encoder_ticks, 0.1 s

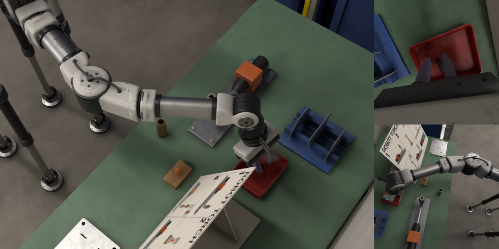R joints 26 89 -89 55 -100 74 -135, 978 14 28, 30 0 -95, -24 -97 -8, 26. Torso joints 572. Camera 1166 -556 1265, -30 40 -87, 83 55 -3
2349,3055,1034,2675,909,2895,508,26,572

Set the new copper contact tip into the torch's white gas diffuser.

2349,3055,1033,2675,909,2895,508,26,572
